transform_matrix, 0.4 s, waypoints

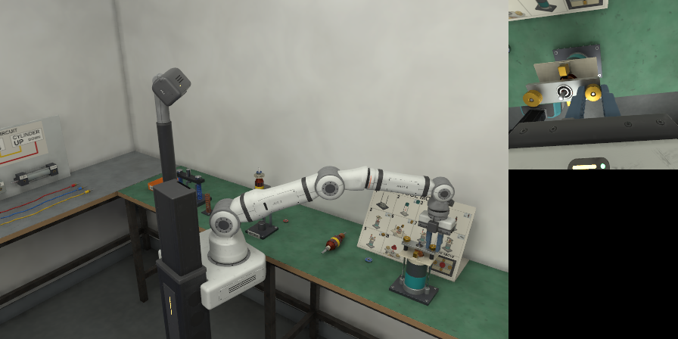R 560 -550 1015, 0 0 -100, 16 -99 0, 24. Base. Camera -795 -1213 1899, 59 71 -38, 77 -64 -3
matrix: 0.988 0.156 -0.005 0.560 0.156 -0.988 -0.002 -0.550 -0.005 0.001 -1.000 1.015; gripper: 0.024
base: 0.000 0.000 0.000

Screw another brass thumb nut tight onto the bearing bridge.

matrix: 0.990 -0.141 -0.004 0.560 -0.141 -0.990 -0.002 -0.549 -0.004 0.002 -1.000 1.015; gripper: 0.000
